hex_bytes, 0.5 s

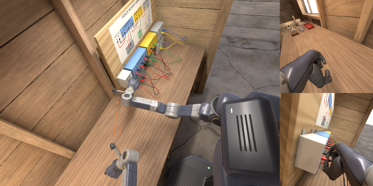R -208 861 711, -15 79 59, 42 -49 76, 0, tips 17 38 106, 19 59 109, 7 45 63, -10 43 56, -22 42 51. L -324 933 143, -32 90 30, 69 0 72, 10, tips 18 -29 106, 17 -65 108, 7 -43 74, -10 -40 66, -21 -39 59. Base. Camera 1047, -13 81 58, 99 16 0

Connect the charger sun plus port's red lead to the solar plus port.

800800800800800800E067F872C8497DC8D08358007F38418017E982A7FB7F3818800800800800800800E45800800800800800800800800800800800800800800800800800800
